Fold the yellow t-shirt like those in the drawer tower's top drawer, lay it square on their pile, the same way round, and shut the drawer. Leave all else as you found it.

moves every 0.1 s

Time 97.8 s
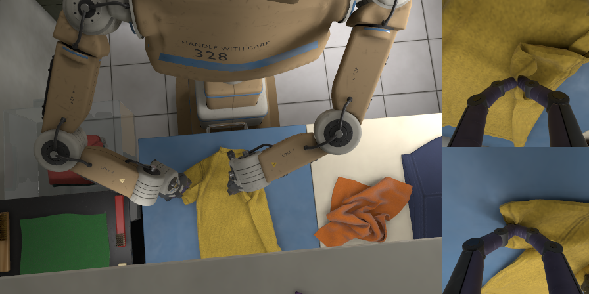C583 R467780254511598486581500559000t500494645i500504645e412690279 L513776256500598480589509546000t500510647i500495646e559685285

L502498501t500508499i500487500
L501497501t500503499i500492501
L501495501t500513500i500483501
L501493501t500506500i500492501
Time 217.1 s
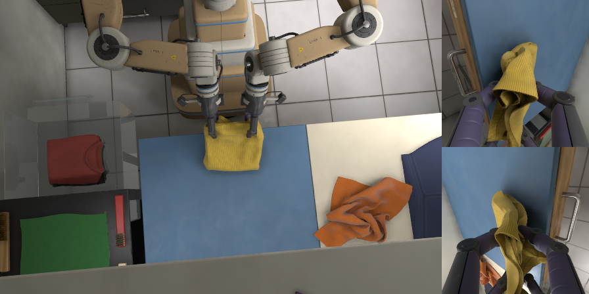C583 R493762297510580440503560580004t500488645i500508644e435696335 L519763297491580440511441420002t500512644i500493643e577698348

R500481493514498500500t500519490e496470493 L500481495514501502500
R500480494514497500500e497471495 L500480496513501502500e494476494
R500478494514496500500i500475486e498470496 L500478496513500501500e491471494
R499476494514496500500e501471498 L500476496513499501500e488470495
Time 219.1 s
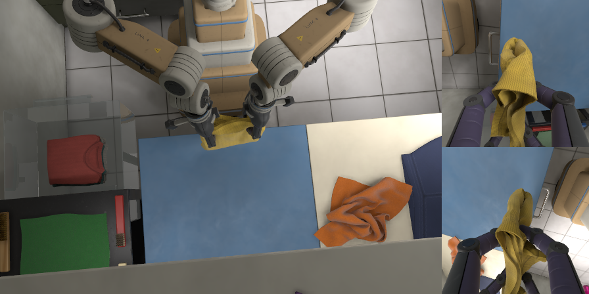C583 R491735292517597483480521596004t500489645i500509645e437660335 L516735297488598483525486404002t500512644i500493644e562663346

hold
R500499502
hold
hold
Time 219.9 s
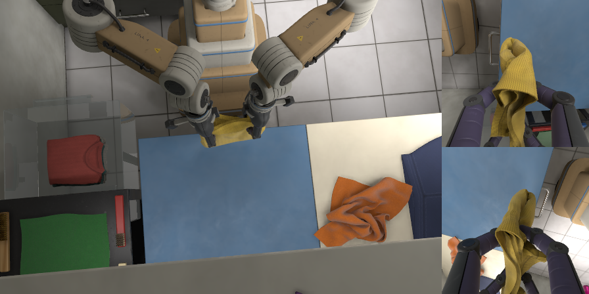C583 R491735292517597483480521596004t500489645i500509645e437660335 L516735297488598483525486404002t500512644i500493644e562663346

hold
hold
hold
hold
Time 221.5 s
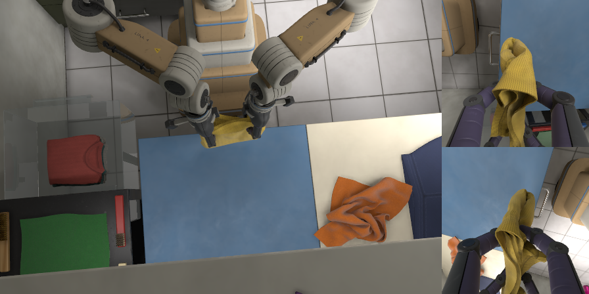C583 R491735292517597483480521596004t500489645i500509645e437660335 L516735297488598483525486404002t500512644i500493644e562663346

hold
hold
hold
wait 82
R499498502500497501500 L499498505501497501500
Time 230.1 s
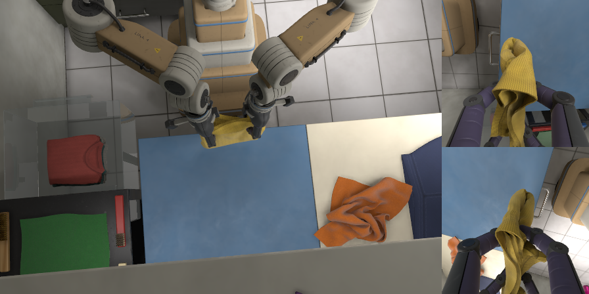C583 R491735292517597483480521596004t500489645i500509645e437660335 L516735297488598483525486404002t500512644i500493644e562663346

R498497501500493501500 L496497507503493502500
R496497501500489501500e500493502 L494496510505490503500e492496501
R494496501501486501500e500492502 L491496512506488503500e491492503
R494495501501485501500e501495502 L490496513506487503500e491494502
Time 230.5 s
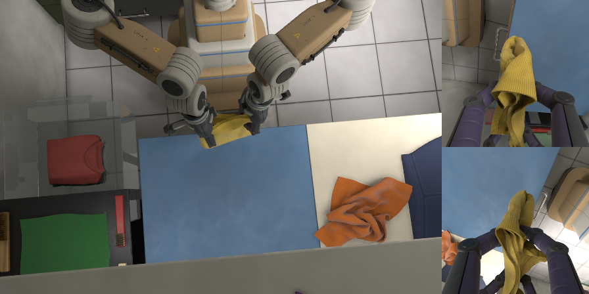C583 R490734292517597486466520592004t500489645i500509645e436657336 L514734301487598487538493408002t500512644i500493644e560661347

R495496501501485501500 L490496512506486504500e492498501
R495496501501485501500 L489497512507486504500e492497502
R495497501501486501500 L489497512507487504500e491496502
R494497501501486501500 L489496511507487504500e492497502
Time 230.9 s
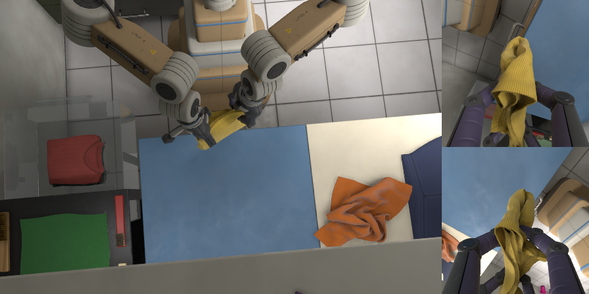C583 R488733292518598491446518582003t500489645i500509645e436655337 L508733305483598494556504417002t500512644i500493644e558660348

R494497501501485501500 L488497511506487504500e493499501
R494497501501485502500 L487498511506487504500e496500501
R494496501500486502500 L487497511506487505500
R493497502500486503500 L486497511505487506500e504502499
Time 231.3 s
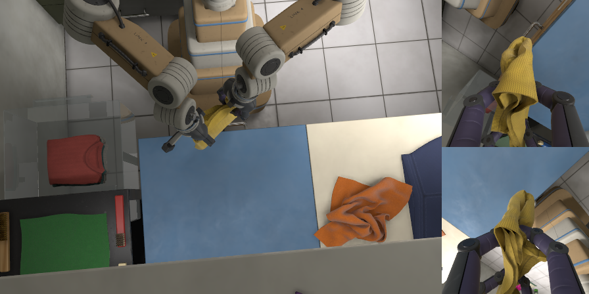C583 R485732291518598496429515569003t500489645i500509645e438654337 L502732309478598499571515431002t500512644i500493644e556659348

R493498503500486504500 L485498511504487507500e507500499
R492498503500486504500 L484498512504487507500i500524486e506501499
R491497504499486504500 L483498511504487507500
R491497505499485505500 L481498510504487507500
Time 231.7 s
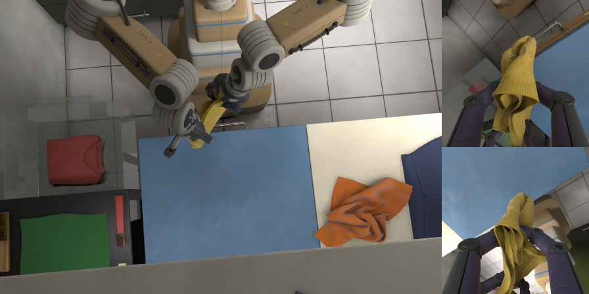C583 R481732292513599499415511552003t500489645i500509645e440652338 L495732314469595499581526447002t500512644i500493644e559660348

R491498506500485505500 L480498510505487507500
R491498505500486504500 L480498511505487507500
R492498506500486504500 L481498510504487507500
R492498506500485504500 L481498509504487507500
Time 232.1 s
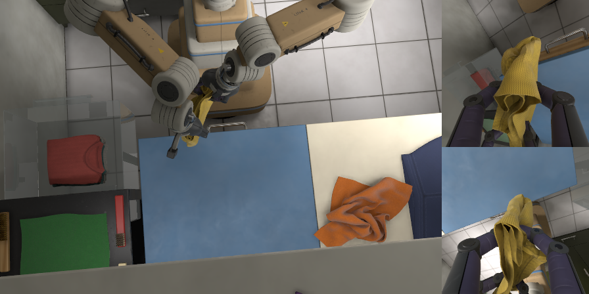C583 R478731293506600501405505532003t500489645i500509645e442650340 L486732317460592499586538466002t500512644i500493644e560664346

R493498506499486504500 L482498508504487507500
R493499506499486504500 L481498508503487507500
R493498506498486504500 L482498508501487506500
R494498507498485504500 L482498508501486505500
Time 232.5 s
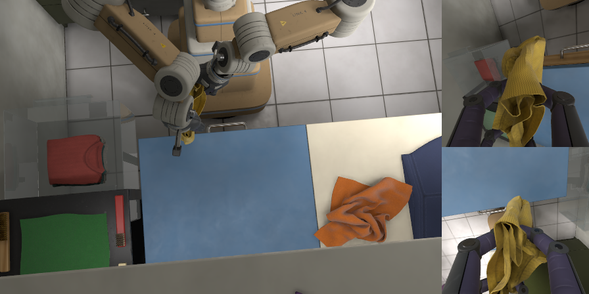C583 R475731295501600501401501513003t500489645i500509645e442647341 L478731320453588495587546483001t500512644i500493644e560669346

R494498508498486504500 L482499508500486505500
R494498508497486505500 L482499507500486504500
R495499508497486504500 L483498506500486504500
R496499507498486504500e498498501 L484498506500487504500
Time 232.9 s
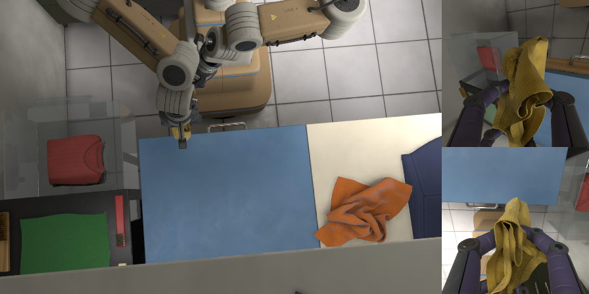C583 R472731298494600495401494489003t500489645i500509645e441643343 L469731322449585484585552504001t500512644i500493644e557672346

R496499506499489503500e498501499 L487499505500490504500
R498498505499492502500e498501499 L490499504500492503500
R498498505499495502500 L493499503500494502500
R499498503499497501500
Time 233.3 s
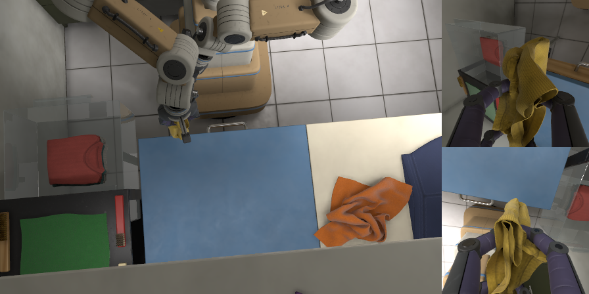C583 R470731299492599493403490476003t500489645i500509645e439642343 L464731323448583478582555515001t500512644i500493644e553674346

R500499502
R501499502
hold
hold
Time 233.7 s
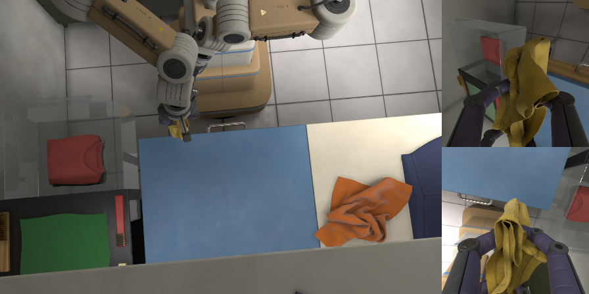C583 R470731299492599492404490476003t500489645i500509645e439642343 L464731323448582477582556515001t500512644i500493644e553674346

hold
R501498501
hold
R501498502
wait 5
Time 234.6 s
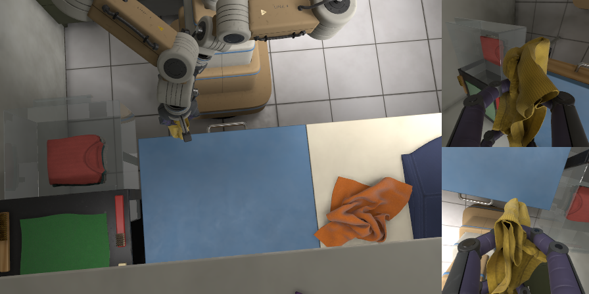C583 R470731299492599492404490476003t500489645i500509645e439642343 L464731323448582477582556515001t500512644i500493644e553674346

B500499500
B502494498
B506486496
B510476494
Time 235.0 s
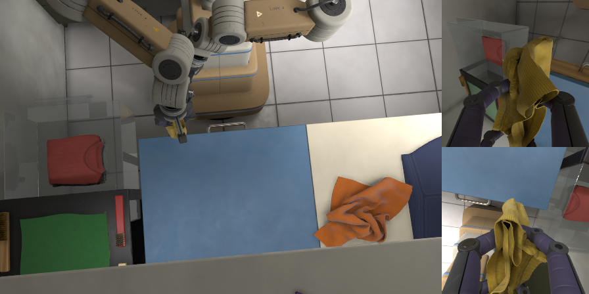C583 R466730298491599492403489476003t500489645i500509645e436642342 L460731322448582477582556514001t500512644i500493644e550674345

B513468492
B516460490
B519453487
B522447486
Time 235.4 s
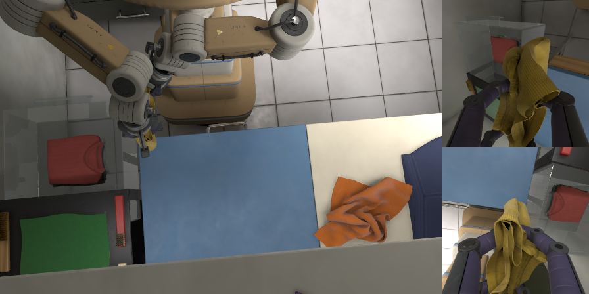C583 R444730290491599492403490480003t500489645i500509645e418642335 L439731314447582479582556512001t500512644i500493644e532674335

B524441485
L498499501 B525439484
B526436483
B526436483
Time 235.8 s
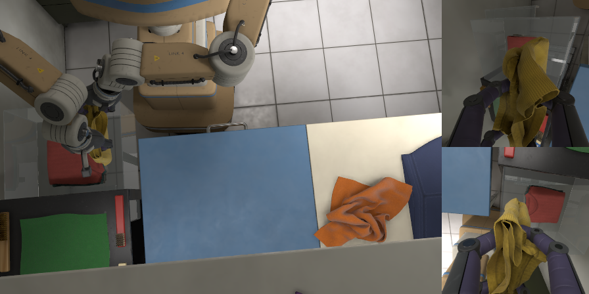C583 R412731279491599493402490484003t500489645i500509645e388642326 L408731304446582482583556508001t500512644i500493644e502674321

B525437483
B524441484
R502498502 B523444485
B521448487
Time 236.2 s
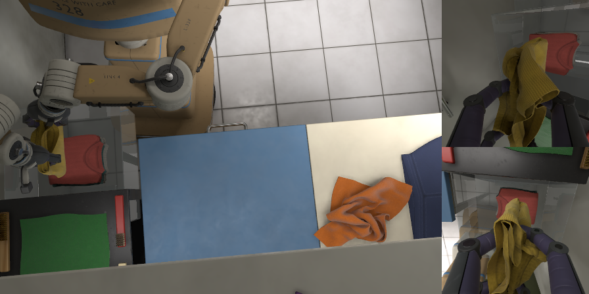C583 R381731271491599493401490489003t500489645i500509645e359642319 L378731296445582485583556504001t500512644i500493644e472674308

B518455488
B515462490
B513470492
B509479495
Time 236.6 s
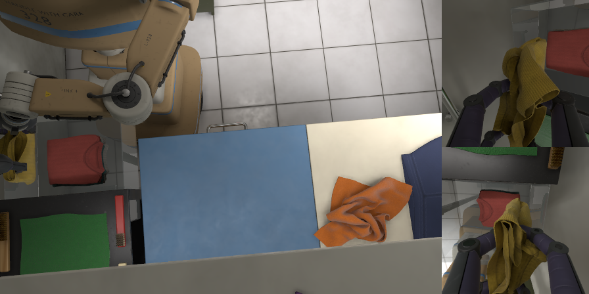C583 R362731267491599494401490492003t500489645i500509645e340642315 L359731292445582486583556502001t500512644i500493644e453674300

B505489497
hold
hold
hold
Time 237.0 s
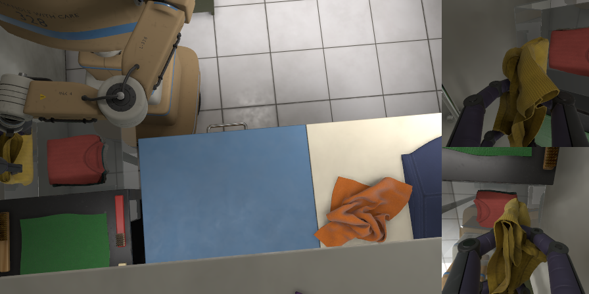C583 R360730267490599494401490492003t500489645i500509645e337642315 L358731291445582486583556501001t500512644i500493644e450674299

hold
hold
hold
hold
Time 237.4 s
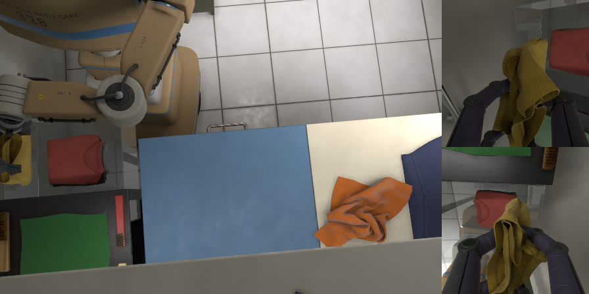C583 R360731266490599494401490492003t500489645i500509645e336642314 L358731291445582486583556501001t500512644i500493644e449674299

hold
hold
hold
hold
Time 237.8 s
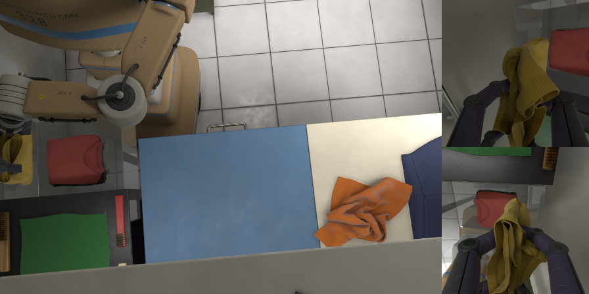C583 R360731266490599494401490492003t500489645i500509645e336642314 L358731291445582486583556501001t500512644i500493644e449674299

hold
hold
hold
hold
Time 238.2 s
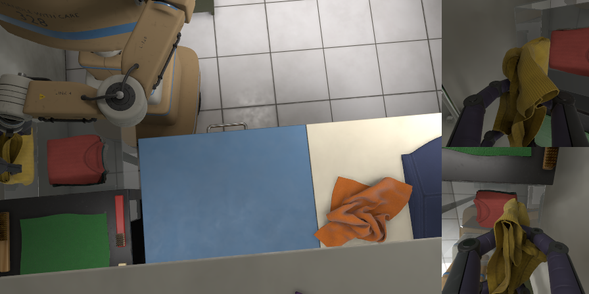C583 R360731266490599494401490492003t500489645i500509645e336642314 L358731291445582486583556501001t500512644i500493644e449674299

hold
hold
R499505501 L499505501
R497512501 L497512501
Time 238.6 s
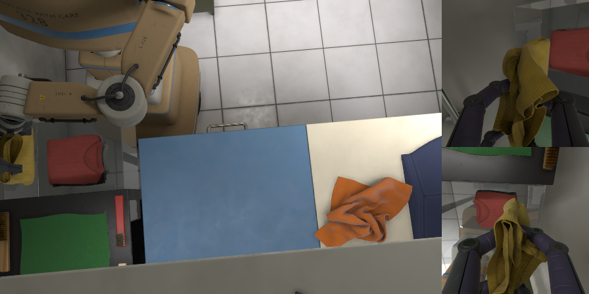C583 R360733266490599494401490492003t500489645i500509645e336643314 L357733291445582486583556501001t500512644i500493644e449674299

R495520502500500501500 L495519502
R494524502 L495524502500500501500
R494526502e494522490 L495526502
R495527501499499501500e495524490 L496526501
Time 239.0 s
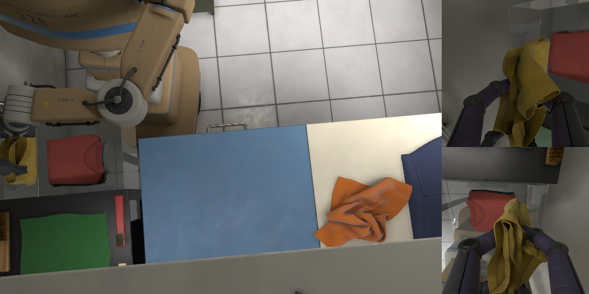C583 R357744266489599494401489492003t500489645i500509645e334649311 L355744292445582486583556501001t500512644i500493644e447681300

R495527501 L496526501500500501500
R497526502500500501500 L497526502
R498526502500500501500e500525493 L498526502
R498527501e500526493 L499527501499499501500
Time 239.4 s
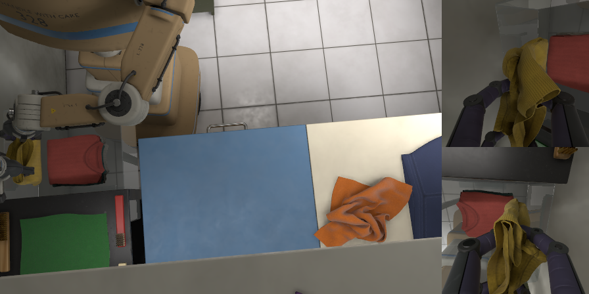C583 R355756267488599494401487491003t500489645i500509645e333659308 L353756292444582487582557501001t500512644i500493644e446689301

R498526501499500501500e501522495 L499527500499500502500
R499525501e503523496 L499526501
R499524501e501525496 L500524501500500501500
R499520501500500501500e504522497 L500520501
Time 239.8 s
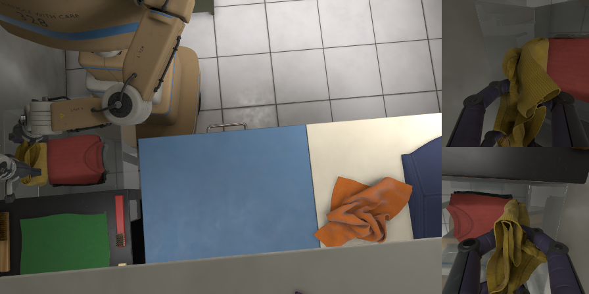C583 R354767266487599494401487492003t500489645i500509645e333668306 L352767291443581486582558501001t500512644i500493644e446697303

R500515501 L500515501
R501511502 L501511502
R501504502 L501504501
hold
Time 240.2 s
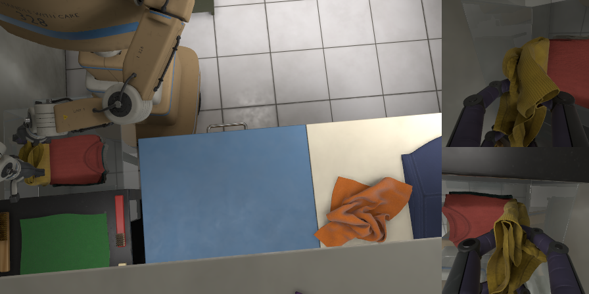C583 R354772266487599494401486492003t500489645i500509645e334673306 L352772291443581486581558501001t500512644i500493644e445700304

hold
hold
R501498501
L501498501
L501497500500500501500
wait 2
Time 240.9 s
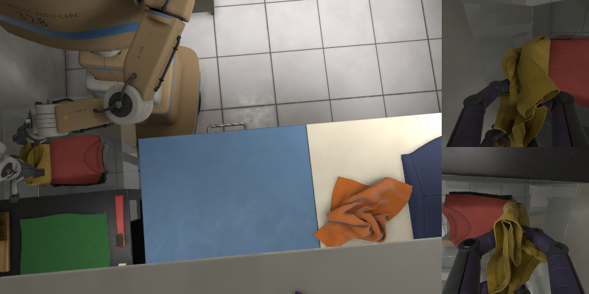C583 R354772266487599494401486492003t500489645i500509645e334673306 L352772291442580486581559501001t500512644i500493644e445700304

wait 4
L501499501
R502502502 L502502502
R504505502 L504505502
R506506502 L507506502
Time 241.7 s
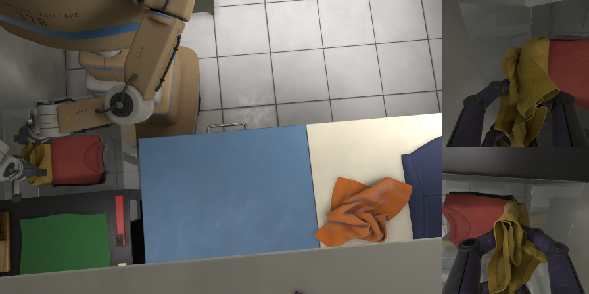C583 R355774266487599494401486492003t500489645i500509645e334674306 L353773291442580486581559501001t500512644i500493644e446701304

R509506502499500500500 L510506502
R512505502 L513505502501500500500
R514503503498500500500 L514503502
R514503503 L514503502501500500500
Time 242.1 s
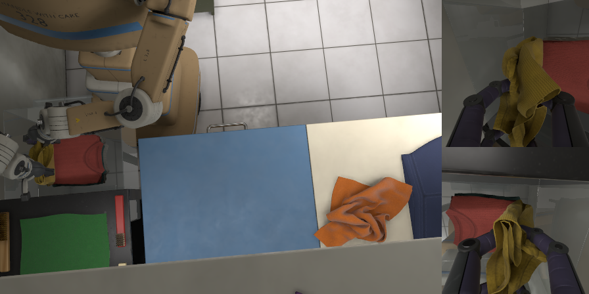C583 R360776267487599492401486492003t500489645i500509645e338676306 L358776292442581487581559502001t500512644i500493644e451703303

R514504503 L514504502502500500500
R513504503498500499500 L513505502502500499500
R513505503 L513505502e507499497
R512506503498500499500 L512506502501500499500
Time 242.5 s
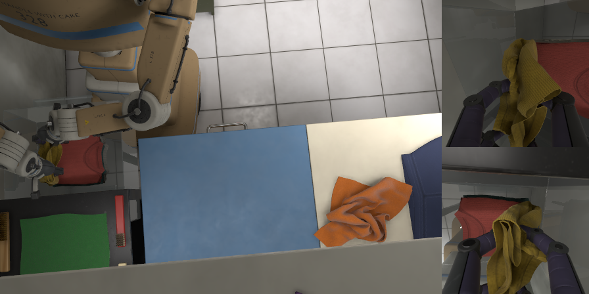C583 R366779267488599490401487492003t500489645i500509645e342678306 L363779292443581489582558503001t500512644i500493644e455703302

R512506503 L513506502502499498500
R512505502498499499500 L512506502502499498500
R511506503498500498500 L512507502502500498500
R511507503498500498500 L511507502
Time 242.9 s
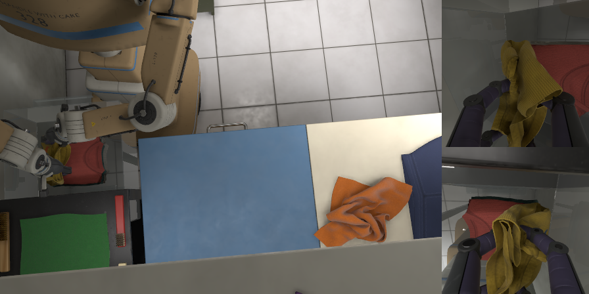C583 R371782268490599488401489492003t500489645i500509645e344681306 L368782293445583491583555505001t500512644i500493644e458704301

R510508503497500498500 L510507502501500498500
R509507502497499498500 L509507502501500497500
R507506502498499498500 L508507502501500497500
R505504502 L506505502
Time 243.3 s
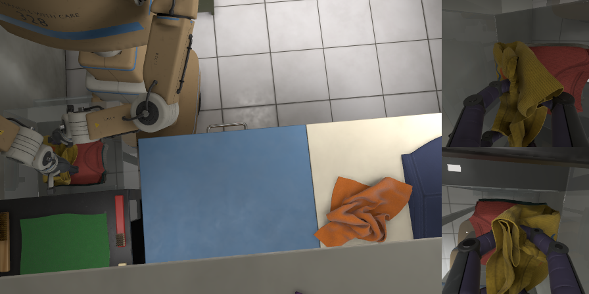C583 R374786268492598484401491492003t500489645i500509645e345684306 L372786293448585492585552506001t500512644i500493644e459705302

R503503502499500499500 L504503501501500499500
hold
hold
hold
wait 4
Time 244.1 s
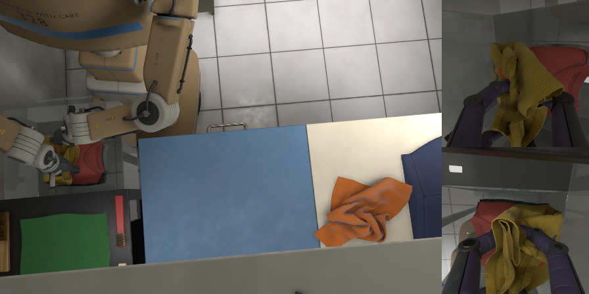C583 R375787268493598484401492492003t500489645i500509645e345685306 L373786293449586492585552506001t500512644i500493644e460706302

R501501500499500500500 L502501501
R503503500499500499500 L504504501500500499500
R506506501499500498500e502511501 L506507501501500498500
R506508501498500498500e499514502 L507508501501500497500
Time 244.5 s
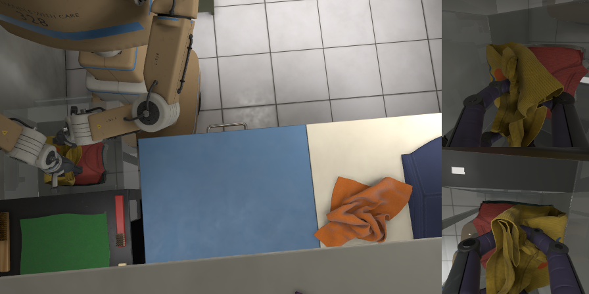C583 R377789268495598482401493492003t500489645i500509645e346687307 L375789293451587493587550507001t500512644i500493644e460706302

R506509502498500498500e500514502 L507508501501500497500
R506508501498500498500e501513502 L506508501501500497500
R506509501497499498500e501513502 L506509501
R506510502e502513503 L506510501500499499500
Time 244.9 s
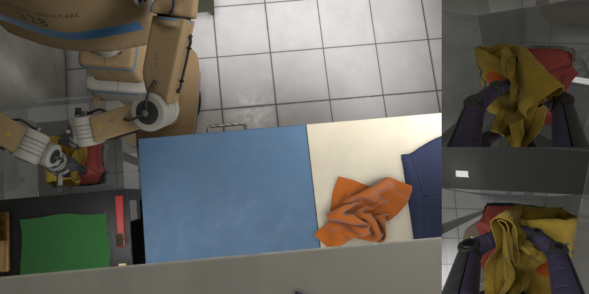C583 R379794268497598479400496492003t500489645i500509644e345692308 L377794293454588494588547507001t500512644i500493644e459708303

R506510502498500499500 L506510501500499499500
R505509502498500499500 L506510501500500499500
R504508501498500498500 L505509501500500499500
R503508501498499498500 L504507501500500498500
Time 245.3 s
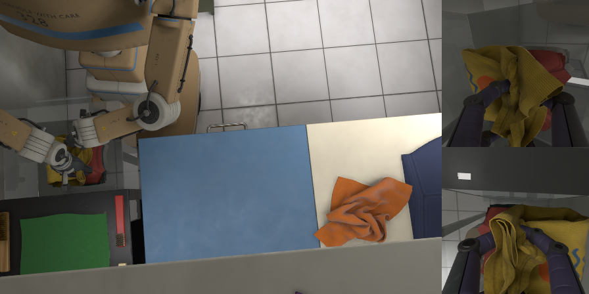C583 R381799268499597477400497492003t500489645i500509644e346696309 L379798293455589494589545508001t500512644i500493644e460710304

R502505501e500510503 L502505501
R501503501e500510503 L501503501
L501501501
R500500501
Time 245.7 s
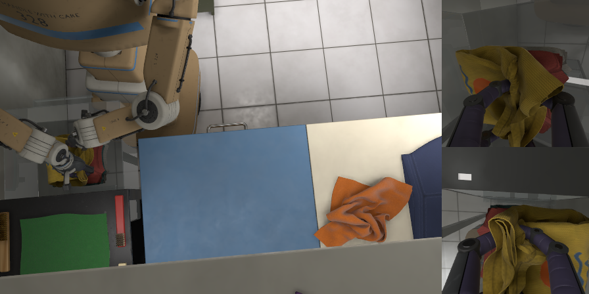C583 R382800268500597476400498491003t500489645i500509644e346699310 L380800293456590494589544507001t500512644i500493644e459711304

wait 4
L500499501
L499499501
hold
hold
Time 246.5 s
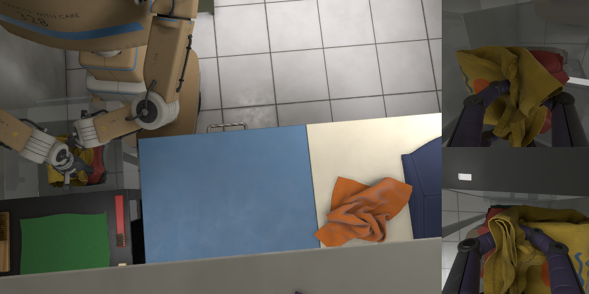C583 R382800268500597476400498491003t500489645i500509644e346699310 L380800293456590494589544507001t500512644i500493644e459711304

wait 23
R501498501500500499500t500517491i500476487 L501498501500499499500t500484492i500522488
R502498502500500498500t500509496i500488495 L502497501501499498500t500492497i500510495
R503498502500500498500t500497500i500503501 L503497501t500502500i500495501
R503498501500500498500t500492501i500510502 L504497501500500498500t500508502i500487503
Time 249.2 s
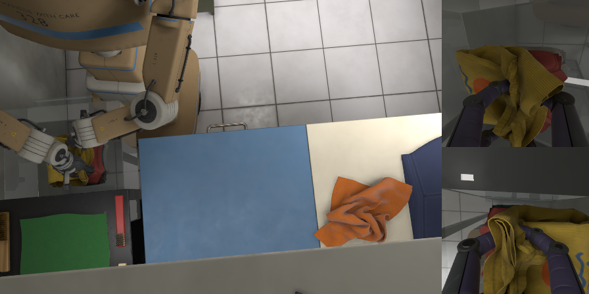C583 R383800268502597477400500491005t500488645i500509645e345699309 L380800293458591495590543508004t500513645i500492644e458710304

R504498501500500498500t500489501i500514502 L504497501500500497500t500510502i500485503
R504498502500500498500i500512502 L504498501t500509501i500487502
R503499502500500498500t500493500i500513501 L504498501500500498500t500506500
R503499502500500498500t500495500i500509500 L504497501500500498500t500504500i500495500
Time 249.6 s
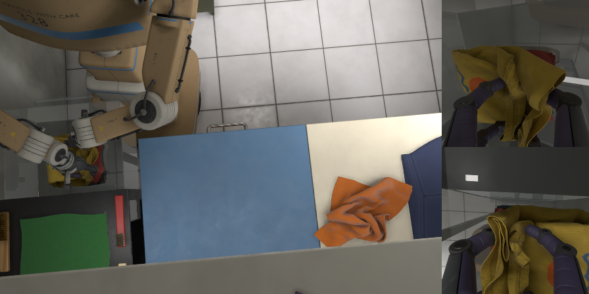C583 R384800268505597477400503491030t500477646i500523647e345699309 L382799293461592495591540508029t500523646i500477647e458709304

R503498502500500498500t500496500i500507500 L504497501500500498500t500504500i500496500
R503498502500500498500t500495500i500507500 L505497501500500498500t500505500i500495500
R503498501500500498500t500496500i500506500 L504497502500500497500t500505500i500495500
R504498501t500494500i500508500 L504498502t500505500i500495500
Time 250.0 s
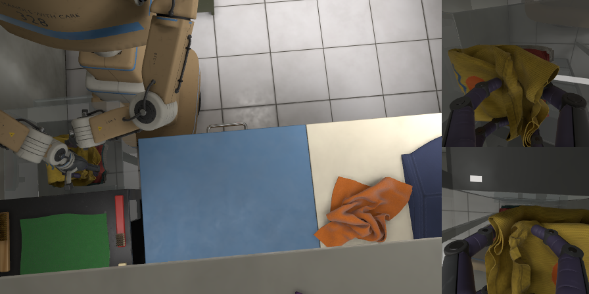C583 R386800268508597477401506491044t500471646i500531647e344700309 L384798293464593495593536508040t500529646i500472647e458708303

R504498502500500498500i500507500 L504498502500500498500t500505500i500495500
R505498502t500494500i500508499 L506497502500500498500t500505500i500495500
R505498502500500498500i500507499 L506497502501500498500t500505500i500495500
R506498502501500498500t500495500i500507499 L506497501501500498500t500505500i500495500
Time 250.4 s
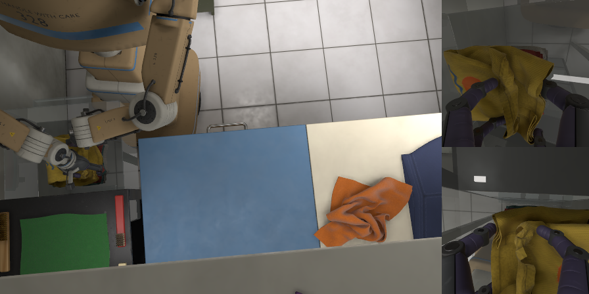C583 R388800269510597477401508491058t500465646i500539646e344700309 L386798294467594495594534509051t500535646i500467647e458708303

R506498501501500498500i500502500 L505497501500500498500i500495500
R505498502500500498500i500499501 L505497501500500497500
R504498502500500498500i500496501 L504497501
R502498501500500498500 L503498502500500498500
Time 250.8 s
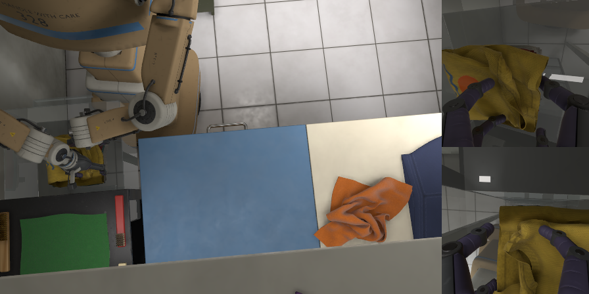C583 R390799269513597478401511491063t500462646i500541646e344700310 L388797293470595496595531509059t500538646i500462647e458707302

R501498501i500496500
hold
L500498501
hold
hold
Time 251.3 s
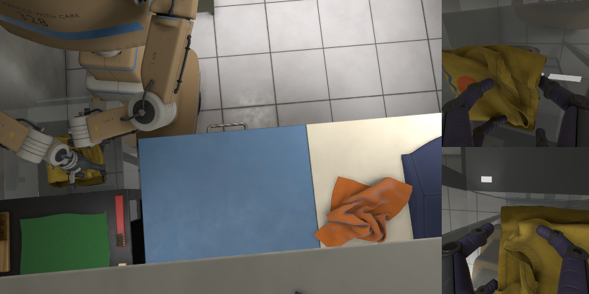C583 R391799269514597478401512491059t500462646i500538646e344700309 L389797294471596495595529509059t500538646i500462647e458706302

Ri500501500
hold
Li500501500
L500501500500500498500
L499503498500500496500
L499503498500500495500
